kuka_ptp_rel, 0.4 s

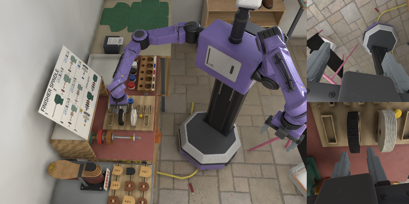R joints 85 47 90 76 54 102 -51, 600 -312 145, 3 -3 -100, -74 67 -4, 32. L joints 162 -16 -48 88 60 -111 -8, 423 413 493, 0 0 -100, 0 -100 0, 94. Torso joints 794. Camera 1018 396 1347, -40 -42 -82, -69 73 -4

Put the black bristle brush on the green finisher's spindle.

R: PTP_REL {A1 -1.13, A2 0.61, A3 1.27, A4 -0.82, A5 -0.03, A6 0.48, A7 1.36}
L: PTP_REL {A1 -0.04, A2 0.05, A3 -0.03, A4 0.04, A5 -0.04, A6 0.10, A7 -0.11}
